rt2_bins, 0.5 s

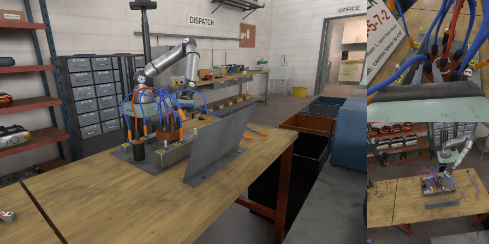R 516 -144 141, 28 -73 -62, -92 -38 3, 21. Base. Camera 1258 -888 444, -66 69 -29, 73 68 -5

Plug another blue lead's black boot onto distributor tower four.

0 128 127 110 129 129 128 255 128 128 128
